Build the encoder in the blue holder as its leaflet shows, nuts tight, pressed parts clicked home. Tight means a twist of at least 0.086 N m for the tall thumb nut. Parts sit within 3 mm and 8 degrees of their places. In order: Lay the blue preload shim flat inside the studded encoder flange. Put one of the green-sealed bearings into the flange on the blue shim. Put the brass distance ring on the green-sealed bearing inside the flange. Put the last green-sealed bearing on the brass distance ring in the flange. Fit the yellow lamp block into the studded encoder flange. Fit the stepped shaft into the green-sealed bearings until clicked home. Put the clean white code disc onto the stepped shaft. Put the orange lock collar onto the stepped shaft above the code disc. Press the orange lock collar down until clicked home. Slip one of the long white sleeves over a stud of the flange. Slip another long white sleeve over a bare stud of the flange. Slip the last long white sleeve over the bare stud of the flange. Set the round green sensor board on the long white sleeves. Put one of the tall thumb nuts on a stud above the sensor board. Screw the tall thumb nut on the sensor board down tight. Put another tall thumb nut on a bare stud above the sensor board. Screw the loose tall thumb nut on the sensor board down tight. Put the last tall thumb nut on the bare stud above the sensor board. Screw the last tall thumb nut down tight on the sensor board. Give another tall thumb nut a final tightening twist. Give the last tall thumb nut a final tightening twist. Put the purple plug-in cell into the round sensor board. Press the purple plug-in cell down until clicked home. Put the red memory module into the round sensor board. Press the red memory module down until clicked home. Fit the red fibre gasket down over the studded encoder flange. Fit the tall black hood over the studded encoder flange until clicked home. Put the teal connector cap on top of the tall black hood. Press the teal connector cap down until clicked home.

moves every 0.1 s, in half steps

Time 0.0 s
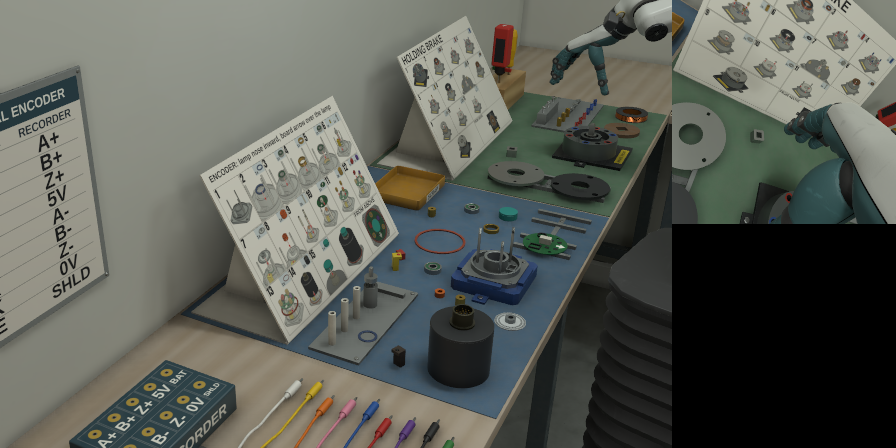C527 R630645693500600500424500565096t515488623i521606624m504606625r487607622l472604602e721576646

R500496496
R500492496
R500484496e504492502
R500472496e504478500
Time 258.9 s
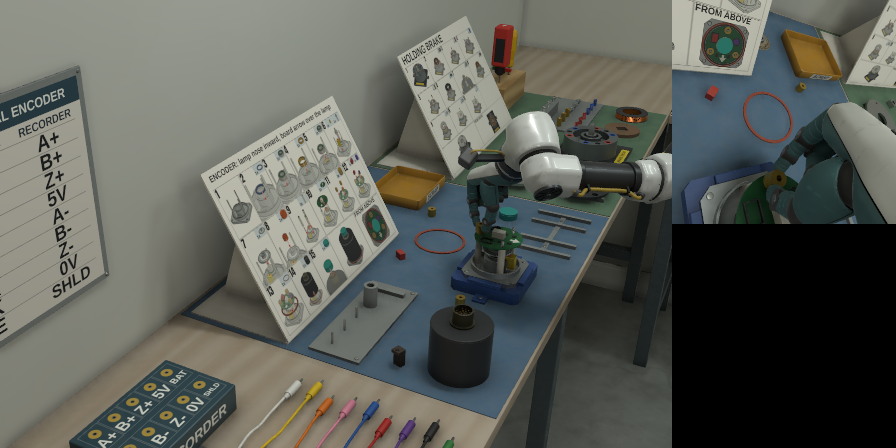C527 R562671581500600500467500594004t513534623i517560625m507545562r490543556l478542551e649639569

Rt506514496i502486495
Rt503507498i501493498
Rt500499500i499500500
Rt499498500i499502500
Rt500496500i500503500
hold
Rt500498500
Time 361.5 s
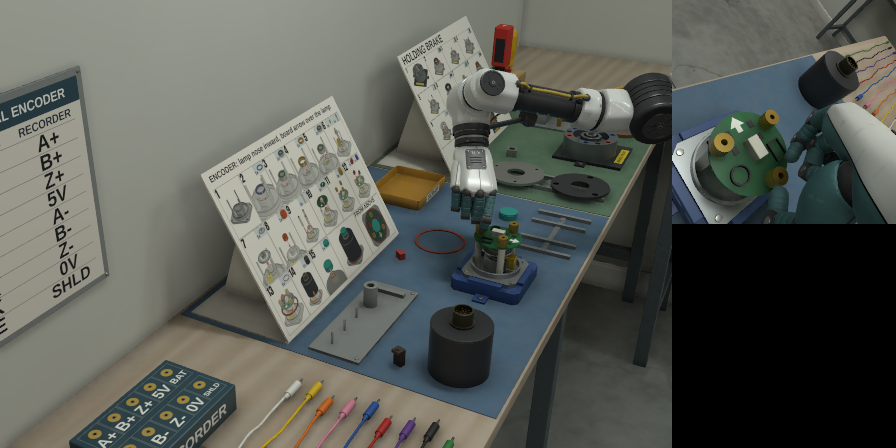C527 R561673581500600500500500400013t517527607i517567608m507543574r490540566l479539559e636625600

R502502496
R503506498500502500500
R502508499
R503508501
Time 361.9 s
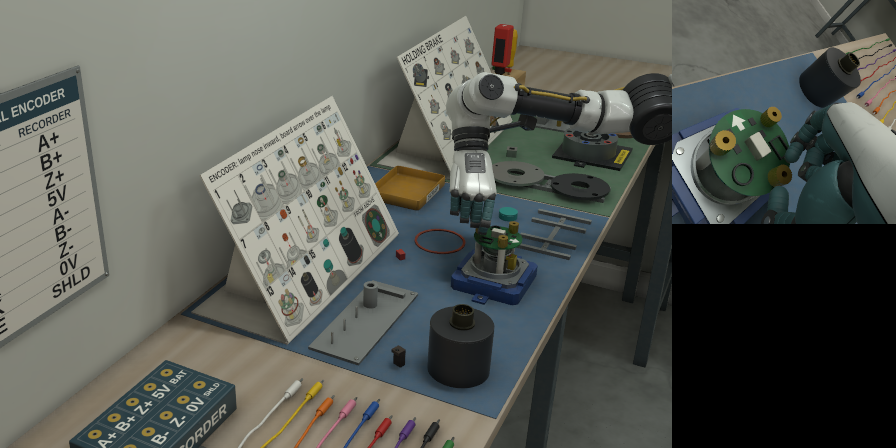C527 R561675580500600500499500400013t517527607i517567608m507543574r490540566l479539559e636625600

R503506498501500502500
R503502498
R503498498
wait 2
Rt500505499i501495500
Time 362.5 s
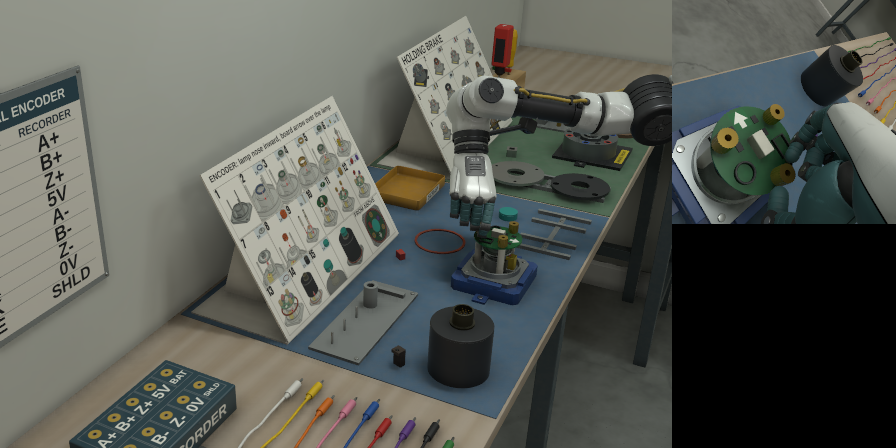C527 R561676580500600500499500400013t517527607i517567608m507543574r490540566l479539559e637626599

R504496500
Rt500504500i500495500
Ri500495500
Ri500495500
Rt501503498i501495498
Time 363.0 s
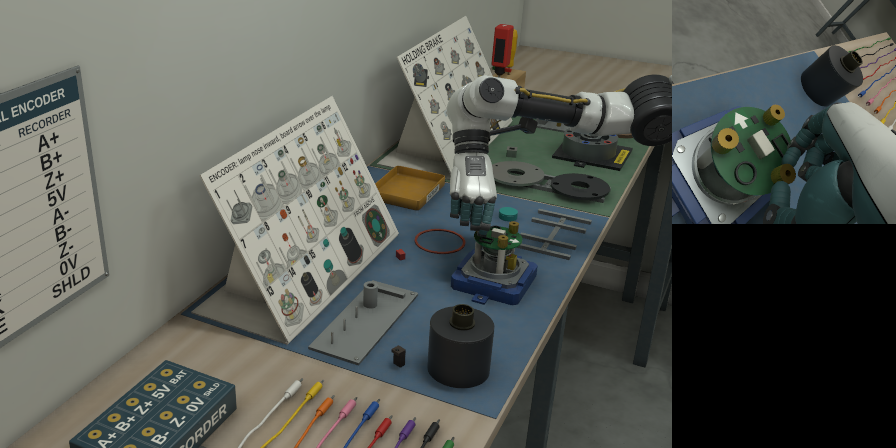C527 R561676580500600500499500400006t517532607i518561608m507543574r490540566l479539559e637626600

R504496500500506500500t502516491i503484490m500500497r500500498l500500498
R504496500500514500500t504526482i506476480r500500497
R504496500500526500500t504528480i506474477m500500497l501500497
R505496501500538500500t504530479i505471476m500500497r500500497
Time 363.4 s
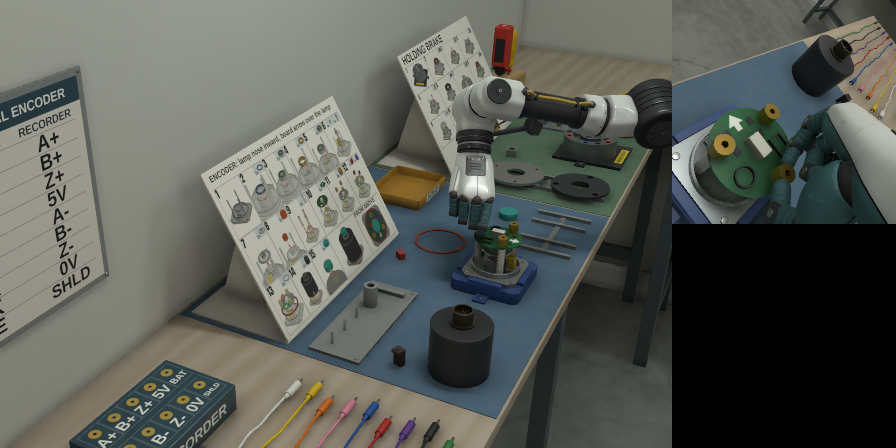C527 R561676581500600500486500401004t518534606i518560608m507543571r490540563l479540557e640628602

R505496501500548500500t505530478m500500497r500500497l501500498
R504496500500556500500t504529478m500500497l500500498
R504498500500558500500i508470475m500500497r500500497l500500498
R503498498500558500500
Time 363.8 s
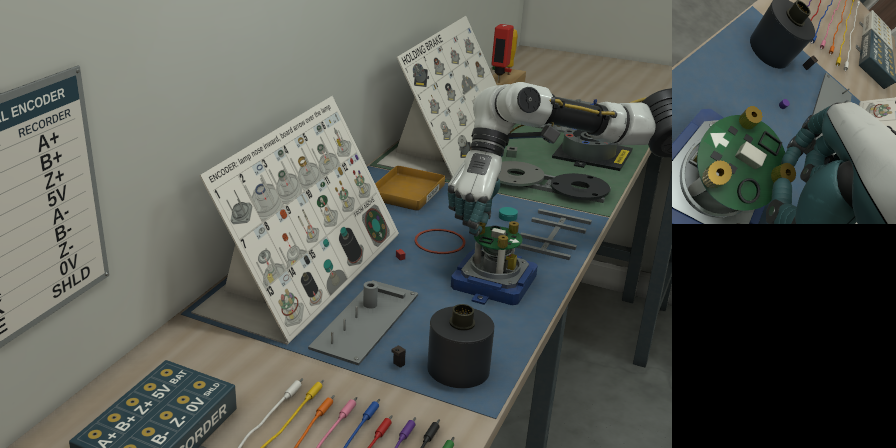C527 R561676581500600500449500414003t517535606i518561608m507544567r490540560l479540554e649635608

R503498498501560502500m500500497r500501497l500501498
R502498499503558501500
R502498499502556499500
R502498499500554500500i508469474m500501498r500501498l500501498
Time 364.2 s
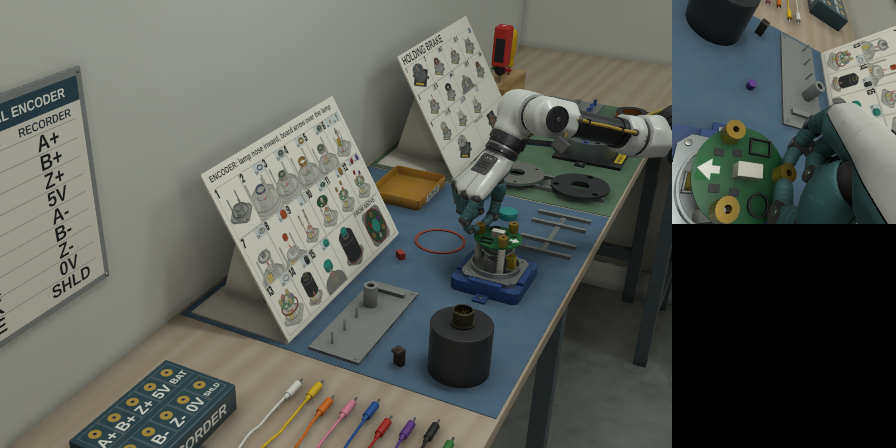C527 R561676581500600500419500441003t515535606i518561608m507544565r490541558l479541552e656641608

R502498499500552500500
R501498502502550499500
R501498502502546499500t508528478m500501499r500502499
R501498502503540501500
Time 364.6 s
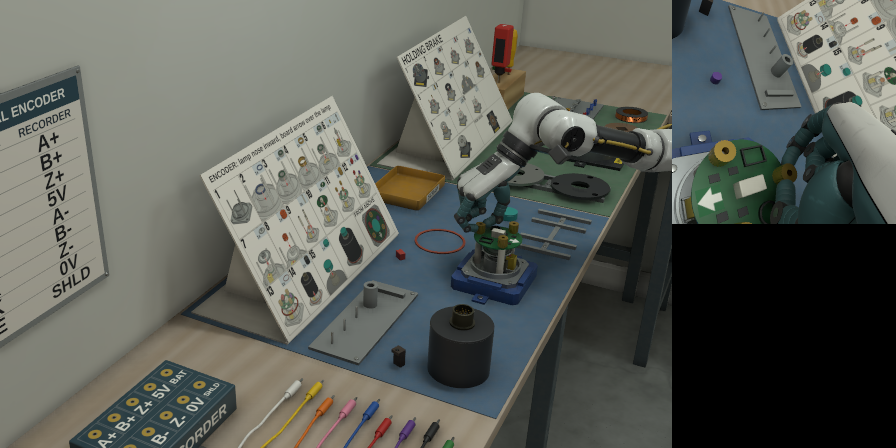C527 R562676581500600500404500471003t514535606i518561608m507545563r490542556l478541551e661645604

R501498502503524501500
hold
hold
Rt507523484i505475482
Rt502509496i501490496
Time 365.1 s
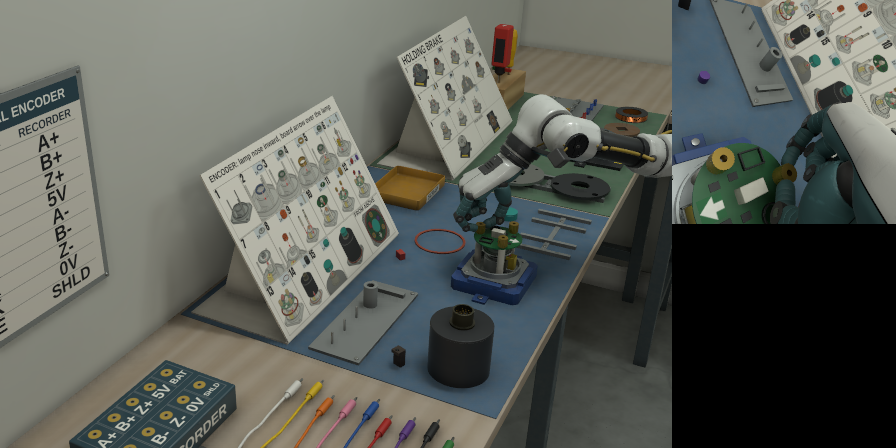C527 R562676581499600500402499478004t514535606i519561608m507545562r490543556l478541551e662646601

Rt500499500i500501500
Rt500497500i500504500
Rt500495501i500506500
R501496497t501493500i499506499m500499505r500498504l500500503
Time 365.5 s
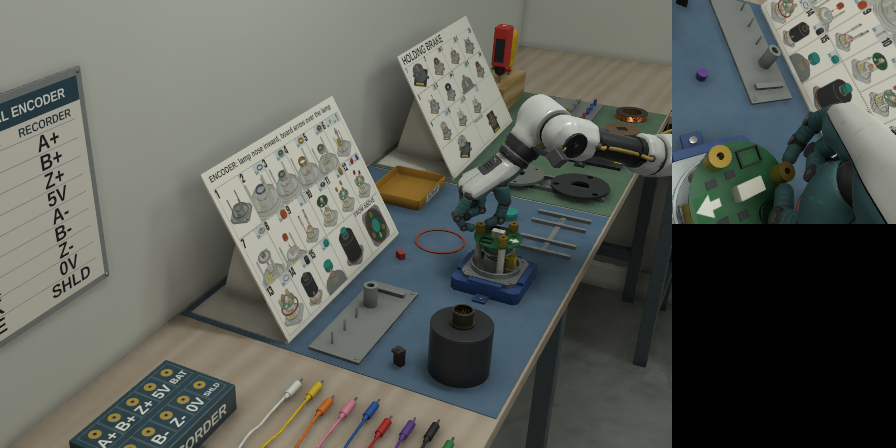C527 R561676582500600501402500478010t514531607i518565608m507545563r490543556l478541551e662646601

Rt502495500i499503499m500498507r500499504l500499503
Rt503498500m500499508r500498507l501498506
R503492498t502500500m500500506l500499504
R503476498i500499500m500500505r499500504l500500503
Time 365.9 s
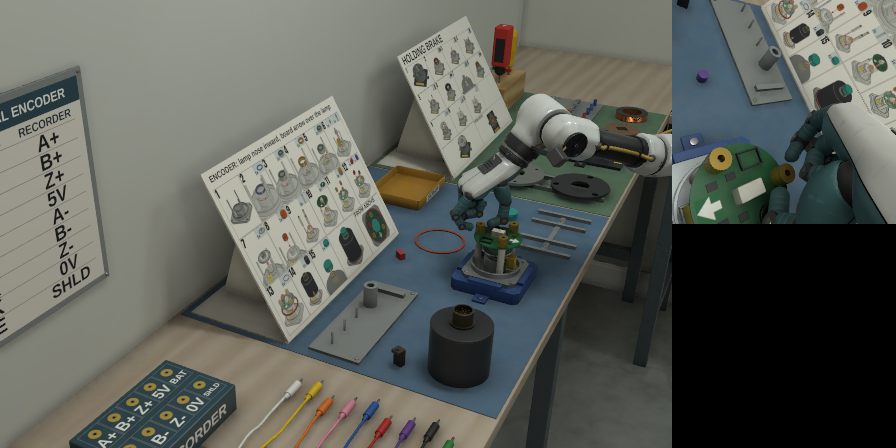C527 R561675581500600501402500478014t517527607i517567608m507544572r490540563l478540557e661646601

R502456499t501500500r500500502l500500502
R502446499r500500502
R502448499
R503468498r500500501l501500501
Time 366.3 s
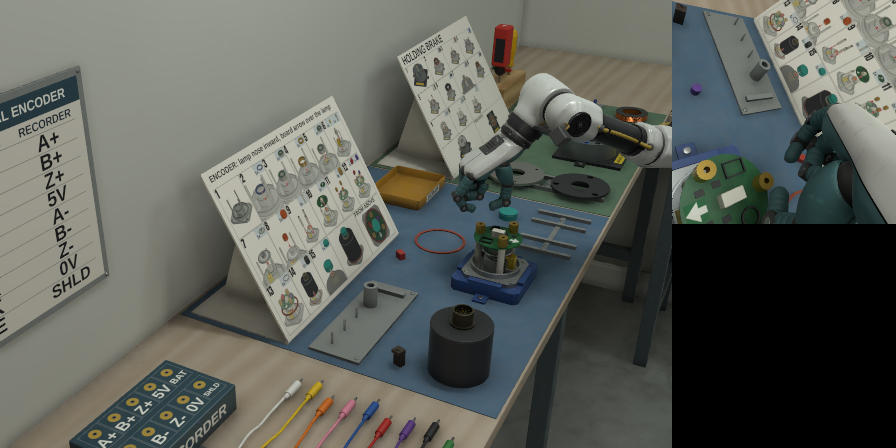C527 R561667581500600501402500478013t517527607i518567608m507543574r490540565l478540558e659645602

R502486499r500500501
hold
Rl500499501
hold
Rt500499501i499501502
Rt501494509i498509511
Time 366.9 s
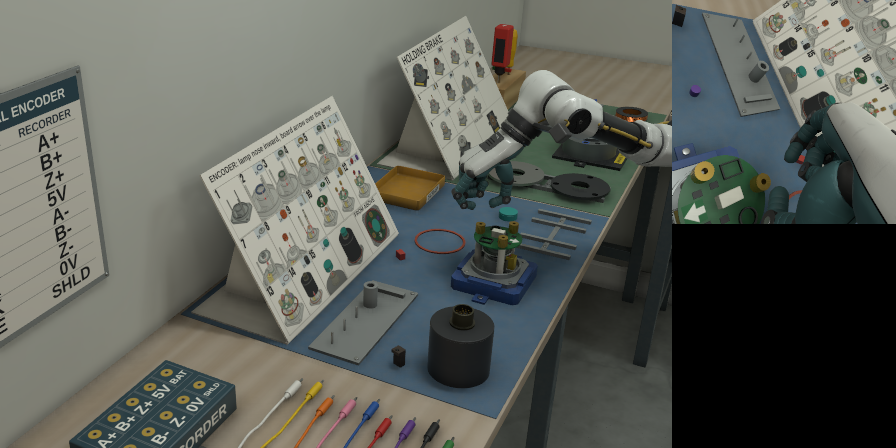C527 R561665581500600501402500478013t517527607i518567608m507543574r490540566l479539560e658644602

Rt501480517i497523517
Rt500468515i499531513
Rt498469507i500525505
Rt497481500i501516499
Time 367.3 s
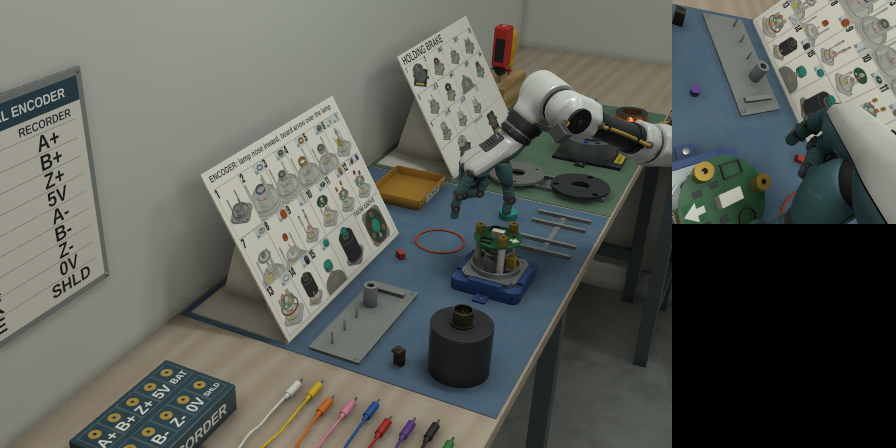C527 R561665581500600501402500478060t517496625i515599625m507544574r490540566l479539560e658644602

Rt497491498
Rt499497499
hold
R503494498t500517502i500489502
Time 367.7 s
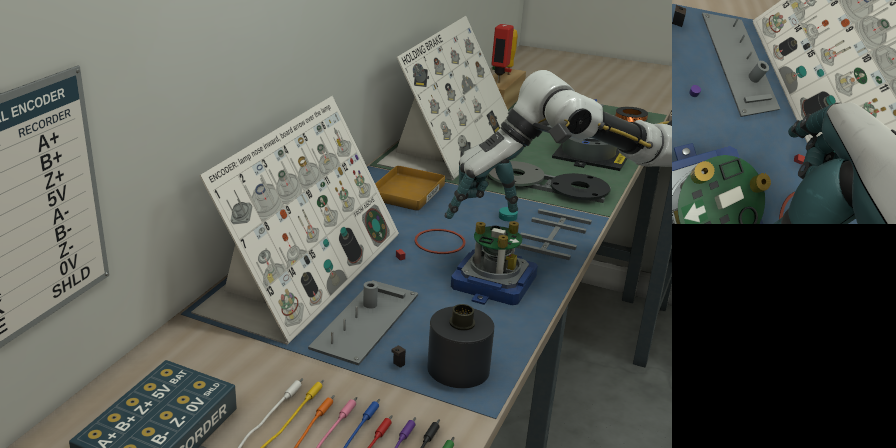C527 R561665581500600501402500478071t515489623i515605624m507544574r490540566l479539560e658644602

R502492496
R500490496t500514501i500487501
R498490492t500509500i500489500
R498492489t500510499i500490499
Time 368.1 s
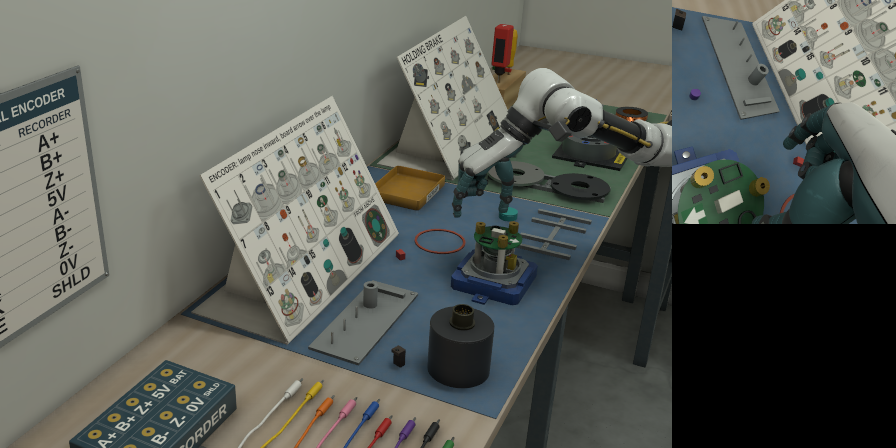C527 R561664580500600500402500478043t515507625i515588626m507544574r490540566l479539560e658644602

R496496486t500511500i500489500
R492498484t500510500i500488500
R489498478t500510500i500488500
R489496474t500508500i500489500
